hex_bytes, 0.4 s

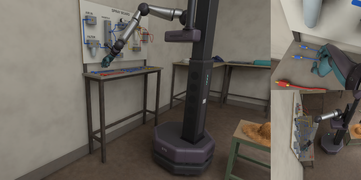R -267 177 1380, -25 92 -32, -63 10 77, 10, tips 18 30 106, 17 65 108, 6 44 74, -10 40 66, -22 39 60. Base. Camera 996, 0 25 97, 100 -2 0

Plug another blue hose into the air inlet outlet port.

93485B8DC7B77D9710E5A800800800800800800800800800800800800800800800800800800
